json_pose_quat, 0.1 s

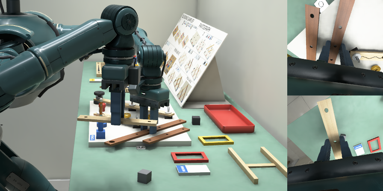R 307 -411 139, -1 -1 -100, 25 97 -1, 24. L 410 -108 13, 0 0 -100, -64 76 0, 24. Base. Camera 260 -1401 442, 10 96 -25, 100 -10 2
{"right": {"position": [0.307, -0.411, 0.139], "rotation": [0.003, -0.128, -0.992, 0.005], "gripper": 0.024}, "left": {"position": [0.410, -0.108, 0.013], "rotation": [0.000, -0.343, 0.939, -0.001], "gripper": 0.024}, "base": [0.000, 0.000, 0.000]}

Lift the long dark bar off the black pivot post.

{"right": {"gripper": 0.019}, "left": {"position": [0.410, -0.108, 0.012], "rotation": [0.000, -0.343, 0.939, 0.000], "gripper": 0.035}}
